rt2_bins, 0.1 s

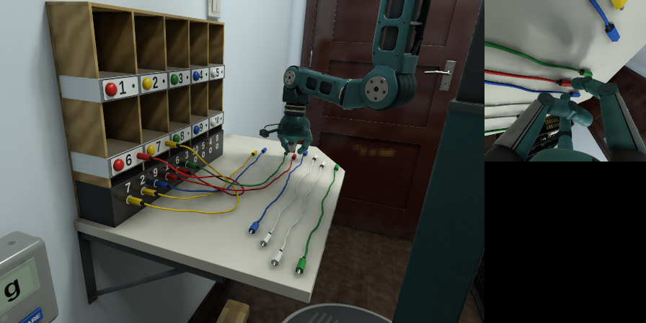R 350 -111 28, 20 -48 -85, 34 -78 52, 30, tips 0 30 107, 17 10 152, -17 10 152. Base. Camera -150 751 353, 60 -72 -35, -76 -65 4

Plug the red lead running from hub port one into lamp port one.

0 128 128 124 128 127 129 204 128 128 128 128 128 128 128 128 128 128 128 128
